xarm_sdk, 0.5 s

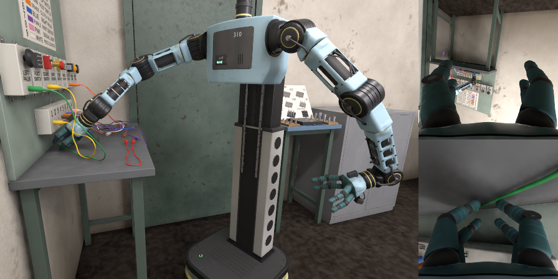R 609 -441 847, 52 -54 -66, 73 69 0, 24, tips 18 -20 131, 19 20 131, -19 19 131, -19 -20 131. L 2 366 724, 64 -67 -39, 68 72 -12, 112, tips 19 66 131, 19 -66 131, -19 -66 131, -19 66 131. Base. Camera 844 626 1101, -69 -69 -24, -71 70 2
right.set_servo_cartesian([609.1, -440.5, 847.2, 179.7, 48.5, 133.1])
right.set_gripper_position(180)
right.move_thumb(18.4, -19.9, 131.2)
right.move_index(18.6, 19.9, 131.1)
right.move_middle(-18.6, 19.2, 131.3)
right.move_ring(-18.6, -19.6, 131.3)
left.set_servo_cartesian([2.5, 365.5, 723.7, -162.3, 66.0, 153.1])
left.set_gripper_position(850)
left.move_thumb(18.6, 66.0, 131.1)
left.move_index(18.6, -66.1, 131.0)
left.move_middle(-18.6, -66.1, 131.0)
left.move_ring(-18.6, 66.1, 131.1)
base.move(0.0, 0.0, 0.0)

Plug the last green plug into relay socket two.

right.set_servo_cartesian([609.9, -440.9, 844.1, 179.6, 48.3, 132.9])
right.set_gripper_position(1)
right.move_thumb(18.1, -10.8, 131.2)
right.move_index(18.6, 12.2, 131.3)
right.move_middle(-18.6, 8.4, 131.3)
right.move_ring(-18.6, -10.4, 131.2)
left.set_servo_cartesian([2.9, 365.3, 723.9, -162.4, 65.9, 152.9])
left.move_thumb(18.6, 66.1, 131.0)
left.move_ring(-18.6, 66.1, 131.0)
